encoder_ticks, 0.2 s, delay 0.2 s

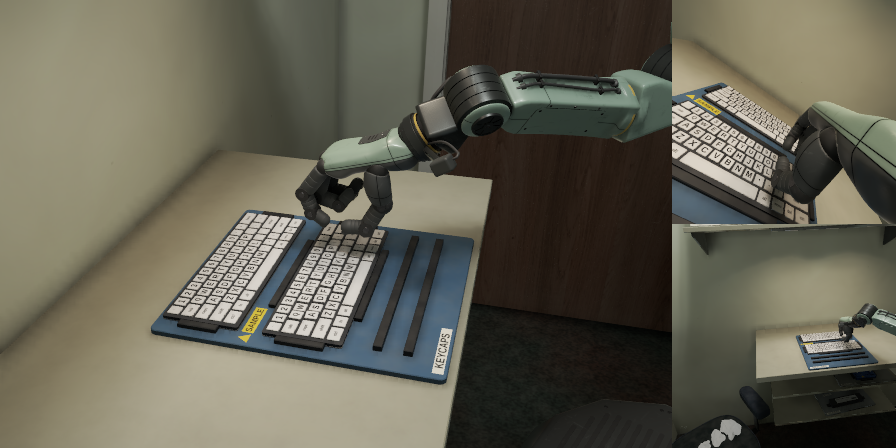R joints -60 6 94 -32 -59 46, 444 455 53, 21 14 -97, 90 35 24, 5, tips 22 39 129, 24 74 131, 8 52 89, -13 48 80. Torso joints 728. Base. Camera -91 1157 537, 53 -70 -47, -80 -61 0
1369,2113,3117,1685,1380,2567,5,22,39,129,24,74,131,8,52,89,-13,48,80,728,0,0,2048

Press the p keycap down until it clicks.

1410,2047,3181,1675,1454,2546,5,22,40,129,24,74,131,8,53,89,-13,48,80,728,0,0,2048
